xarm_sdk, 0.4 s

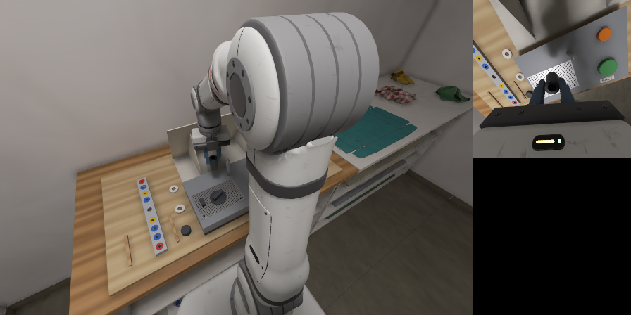R 448 -45 206, 1 1 -100, -30 -95 -1, 27. Base. Camera -4 110 660, 64 -35 -69, -48 -88 0
arm.set_servo_cartesian([447.5, -45.5, 205.7, -179.5, -0.5, -17.3])
arm.set_gripper_position(209)
base.move(0.0, 0.0, 0.0)

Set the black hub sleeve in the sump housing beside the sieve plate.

arm.set_servo_cartesian([465.5, -102.1, 223.4, -179.9, -0.7, -17.3])
arm.set_gripper_position(169)
